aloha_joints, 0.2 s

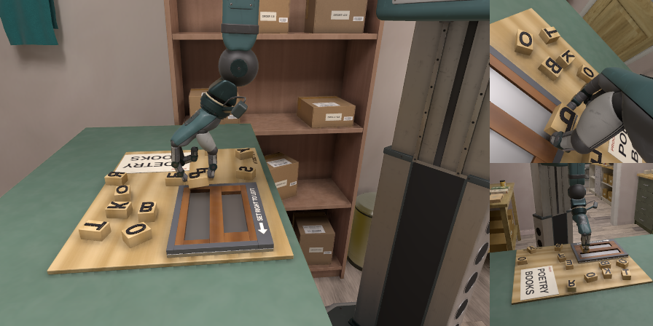R joints 32 69 109 -29 -1, 469 -237 70, -9 5 -99, 85 -52 -11, 24, tips 15 18 124, 16 71 126, 6 44 67. Torso joints 931. Base. Camera 734 325 359, -52 -76 -39, -82 57 0
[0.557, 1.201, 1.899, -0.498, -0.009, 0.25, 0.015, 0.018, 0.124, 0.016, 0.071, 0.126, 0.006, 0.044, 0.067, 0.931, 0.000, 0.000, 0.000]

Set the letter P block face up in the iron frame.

[0.559, 1.223, 1.893, -0.521, 0.010, 0.10, 0.016, 0.024, 0.124, 0.016, 0.064, 0.125, 0.006, 0.044, 0.068, 0.931, 0.000, 0.000, 0.000]
